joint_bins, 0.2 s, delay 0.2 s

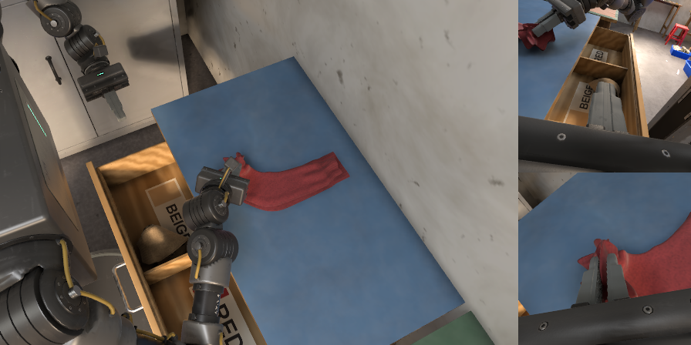R joints 23 19 -56 114 -18 -51 -138, 480 39 856, 58 62 -53, 73 -68 0, 8. L joints 63 82 -121 123 0 35 -147, 276 256 906, 8 -96 -26, -100 -9 0, 0. Torso joints 751. Base. Camera 242 -523 1926, 23 43 -87, 91 -42 4

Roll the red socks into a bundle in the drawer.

126 140 135 127 136 168 120 11 128 128 128 128 128 128 128 0 128 128 128 128
